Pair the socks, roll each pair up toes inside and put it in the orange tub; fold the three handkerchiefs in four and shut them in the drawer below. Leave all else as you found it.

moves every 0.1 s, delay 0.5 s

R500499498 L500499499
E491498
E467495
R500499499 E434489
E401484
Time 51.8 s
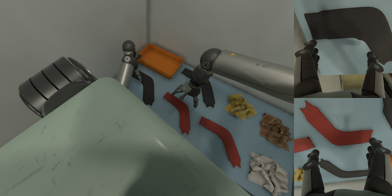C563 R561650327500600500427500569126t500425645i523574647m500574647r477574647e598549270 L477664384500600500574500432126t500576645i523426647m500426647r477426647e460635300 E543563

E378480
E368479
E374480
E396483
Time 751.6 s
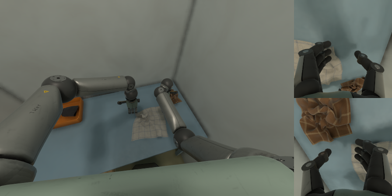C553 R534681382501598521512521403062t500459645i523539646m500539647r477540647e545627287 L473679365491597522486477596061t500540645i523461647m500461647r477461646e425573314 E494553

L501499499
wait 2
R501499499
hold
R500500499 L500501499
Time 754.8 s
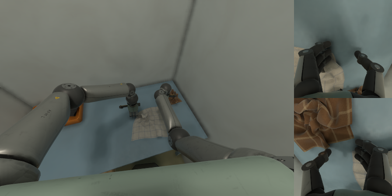C553 R534694384501598521511521403062t500459645i523539646m500539647r477540647e538626287 L474693365492597521486478596061t500540645i523461647m500461647r477461646e429581313 E494553

R499501501 L495501505
R499500501 L494500505r500500501
R499500501 L493499506500500501500
R499500501501500500500 L493499507
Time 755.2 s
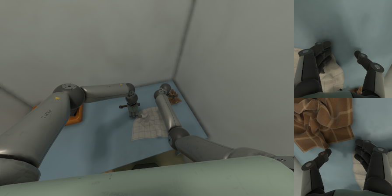C553 R534694385502598521511521403062t500459645i523539646m500539647r477539646e538625288 L473693366492597522486478596061t500540645i523461647m500461647r477461646e429582313 E494553

R499500501 L493500507
R499500501 L492499507
R499500502r500501501 L492499507
L493499508
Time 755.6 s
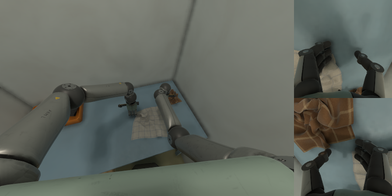C553 R534694386502598521511520403062t500459645i523539646m500539647r477539646e538625289 L471693369492597521486478596061t500540645i523461647m500461647r477461646e429582313 E494553

R499500501 L494498508
R499500501 L493498507
R499500501 L494499506
L494500506
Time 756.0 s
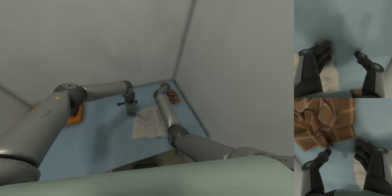C553 R534694386502598521511521403062t500459645i523539646m500539647r477539646e538624289 L468693371492597521486478597061t500540645i523461647m500461647r477461647e430581313 E494553

R500500500 L495500505
R500500501 L495500505
L496500504
R499500500r500499500 L497501503
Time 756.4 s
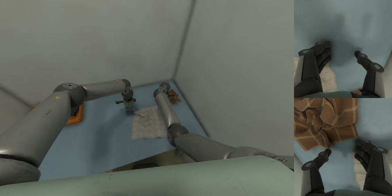C553 R533694387502598521511521403062t500459645i523539646m500539647r477540647e538623290 L465692375492597521486478596061t500540645i523461647m500461647r477461647e430581313 E494553

L498500502r500500499
hold
hold
hold
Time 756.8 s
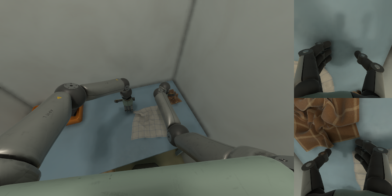C553 R533694388502598521511521403062t500459645i523539646m500539647r477540647e538623291 L463693378492597521486478596061t500540645i523461647m500461647r477461647e431581313 E494553

hold
Lr500500501
hold
hold
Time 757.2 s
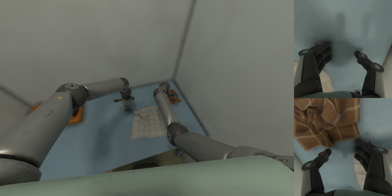C553 R533694388502598521511521403062t500459645i523539646m500539647r477539647e537623291 L462693379492597521486478597061t500540645i523461647m500461647r477461646e432582313 E494553

L500497499
L500494498r500499500
Rr500501501 L501490498
L502489497
L503490495
Rr500501500 L505491493
L508492492
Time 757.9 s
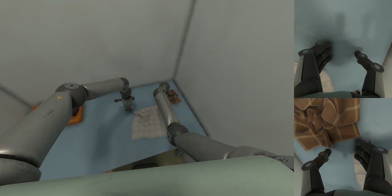C553 R533694388502598521511521403062t500459645i523539646m500539647r477539647e537623291 L462692379492597521486478596061t500540645i523461647m500461647r477461647e432581313 E494553

L511494491
L512496490
L511497490
L511500490
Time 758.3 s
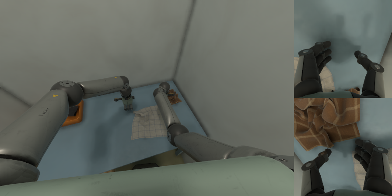C553 R533694388502598521511521403062t500459645i523539646m500539647r477539647e537623291 L463689378492597521486478596061t500540645i523461647m500461647r477461647e429579313 E494553

Rr500502500 L511504490
L509507492
L505507495
L503508497
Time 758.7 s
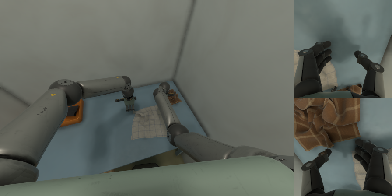C553 R533694388502598521511521403062t500459645i523539646m500539647r477539647e537623291 L468686374492597521486478596061t500540645i523461647m500461647r477460647e429578314 E494553

L501509498
L500508498
L500505499
L500502499
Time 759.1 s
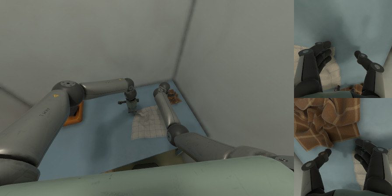C553 R533694388502598521511521403062t500459645i523539646m500539647r477539646e537623291 L472688371492597521486478596061t500540645i523461647m500461647r477460647e430579314 E494553

hold
hold
Rr500502501 L500500499
hold
